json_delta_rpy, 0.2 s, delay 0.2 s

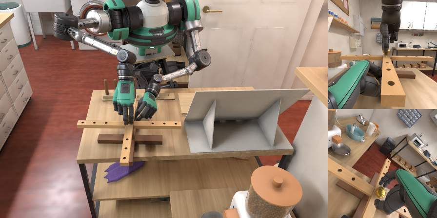R 593 -330 128, -2 -1 -100, 90 -44 -1, 40, tips 15 19 124, 24 74 126, 6 75 125, -10 41 60, -21 40 55. L 505 -281 37, 26 -73 -63, -89 6 -44, 4, tips 15 -38 125, 24 -57 126, 6 -57 125, -10 -40 66, -22 -39 60. Base. Camera 1340 -564 757, -71 36 -61, 43 90 3

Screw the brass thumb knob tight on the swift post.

{"right": {"position": {"x": -0.3, "y": 0.1, "z": 0.0}, "rotation": {"roll": 0.1, "pitch": -0.1, "yaw": 18.4}, "little": {"little_x": -0.1, "little_y": -0.4, "little_z": 1.2}}, "left": {"grip": 0.21}}
